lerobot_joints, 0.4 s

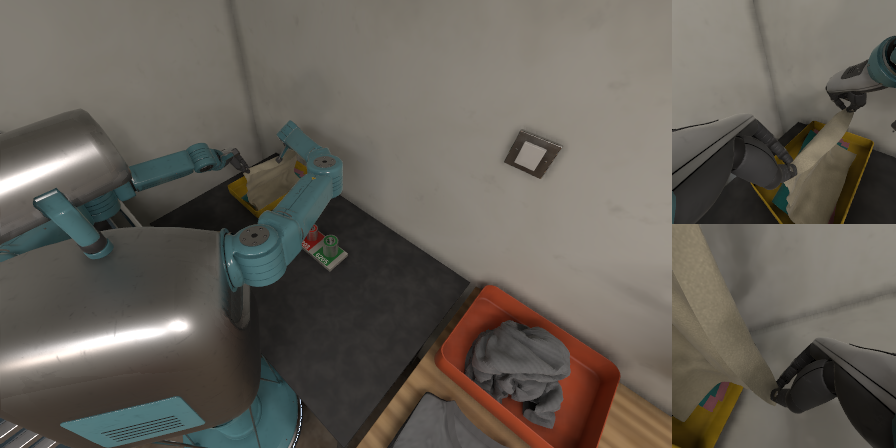R joints 88 41 -89 60 55 -36 3, 728 -376 161, 32 -39 -87, 89 43 14, 0, tips 15 39 124, 17 53 125, 6 44 67. L joints 89 -12 -91 52 47 -50 95, 615 -191 178, 8 -51 -86, -99 -10 -3, 0, tips 15 -39 123, 16 -54 124, 7 -45 63. Torso joints 305. Base. Camera -302 -305 903, 63 -15 -76, -22 -98 1
{"right_j1.pos": 87.7, "right_j2.pos": 41.3, "right_j3.pos": -88.9, "right_j4.pos": 59.8, "right_j5.pos": 55.1, "right_j6.pos": -35.6, "right_j7.pos": 3.0, "right_grip.pos": 0, "right_thumb_x.pos": 15.0, "right_thumb_y.pos": 38.5, "right_thumb_z.pos": 123.7, "right_index_x.pos": 16.5, "right_index_y.pos": 53.3, "right_index_z.pos": 124.6, "right_middle_x.pos": 6.2, "right_middle_y.pos": 43.8, "right_middle_z.pos": 66.6, "left_j1.pos": 88.7, "left_j2.pos": -12.0, "left_j3.pos": -91.0, "left_j4.pos": 52.5, "left_j5.pos": 46.6, "left_j6.pos": -49.7, "left_j7.pos": 95.3, "left_grip.pos": 0, "left_thumb_x.pos": 15.0, "left_thumb_y.pos": -39.5, "left_thumb_z.pos": 123.3, "left_index_x.pos": 16.5, "left_index_y.pos": -53.9, "left_index_z.pos": 124.3, "left_middle_x.pos": 6.7, "left_middle_y.pos": -45.0, "left_middle_z.pos": 62.7, "t1.pos": 304.8, "forward.pos": 0.0, "left.pos": 0.0, "turn_left.pos": 0.0}

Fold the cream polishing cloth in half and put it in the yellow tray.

{"right_j1.pos": 86.5, "right_j2.pos": 37.9, "right_j3.pos": -88.8, "right_j4.pos": 56.6, "right_j5.pos": 50.0, "right_j6.pos": -34.8, "right_j7.pos": 7.2, "right_grip.pos": 0, "right_thumb_x.pos": 15.5, "right_thumb_y.pos": 40.7, "right_thumb_z.pos": 123.5, "right_index_x.pos": 16.9, "right_index_y.pos": 50.5, "right_index_z.pos": 123.7, "right_middle_x.pos": 5.9, "right_middle_y.pos": 43.7, "right_middle_z.pos": 66.0, "left_j1.pos": 87.7, "left_j2.pos": -12.0, "left_j3.pos": -90.9, "left_j4.pos": 49.9, "left_j5.pos": 46.6, "left_j6.pos": -48.3, "left_j7.pos": 94.1, "left_grip.pos": 0, "left_thumb_x.pos": 16.4, "left_thumb_y.pos": -47.3, "left_thumb_z.pos": 120.5, "left_index_x.pos": 17.9, "left_index_y.pos": -48.4, "left_index_z.pos": 122.2, "left_middle_x.pos": 6.7, "left_middle_y.pos": -45.0, "left_middle_z.pos": 62.6, "t1.pos": 304.8, "forward.pos": 0.0, "left.pos": 0.0, "turn_left.pos": 0.0}
